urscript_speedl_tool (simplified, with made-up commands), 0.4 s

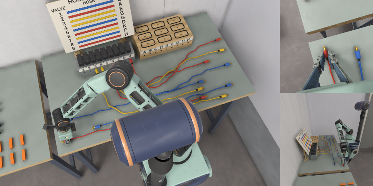R -425 1271 378, -18 98 -7, -31 1 95, 14. Base. Camera 1295, -3 89 45, 100 3 0

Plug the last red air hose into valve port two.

speedl(in_tool([-0.008, 0.060, -0.189, -0.13, 0.03, 0.64]), a=5)
rq_move(255)
set_base([0.000, 0.000, 0.000])
